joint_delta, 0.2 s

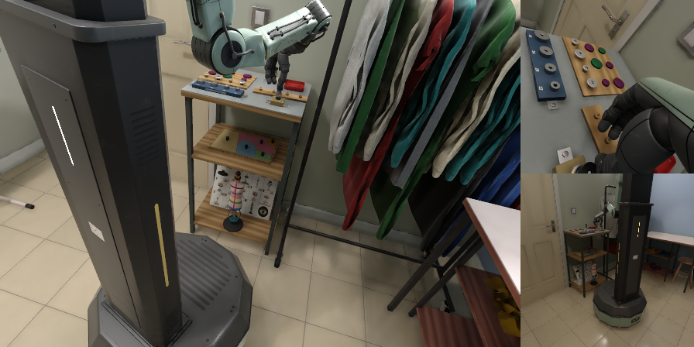R joints 15 8 100 36 -96 -69, 538 8 887, 0 0 -100, 47 88 0, 28, tips 15 34 148, 31 81 150, 8 81 150, -14 48 80. Torso joints 732. Base. Camera -348 -454 1209, 71 37 -60, 54 -83 13

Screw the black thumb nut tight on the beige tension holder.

R508504492502498491511t500489501i500500500m500500500r500500500 B500500500
